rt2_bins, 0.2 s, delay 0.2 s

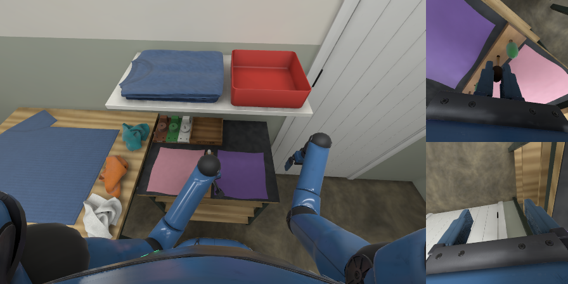R 516 -396 23, 0 0 -100, 0 100 0, 94. L 408 46 72, 18 7 -98, -39 92 0, 17. Head 3 54. Camera 103 4 794, 58 3 -81, 5 -100 0

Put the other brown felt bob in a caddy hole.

0 128 128 128 128 128 128 0 129 134 131 128 128 128 222 128 128
